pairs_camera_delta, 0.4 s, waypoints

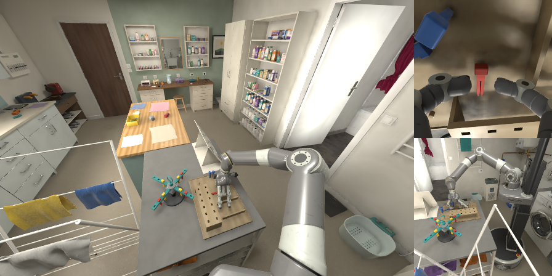R 80 357 940, -17 85 49, 20 52 -83, 28, tips 0 -27 158, 30 123 158, 0 25 160, -30 125 157. Base. Camera 1738, 0 -81 -58

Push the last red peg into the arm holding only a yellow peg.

position x=+0 y=+20 z=+15 rotation rx=-0.1 ry=+0.1 rz=+0.1 grip=-1 thumb thumb_x=+0 thumb_y=+0 thumb_z=+0 index index_x=+0 index_y=+2 index_z=-2 middle middle_x=+0 middle_y=+1 middle_z=+0 ring ring_x=+0 ring_y=+0 ring_z=+0 | base forward=+0 left=+0 turn_left=+0.0
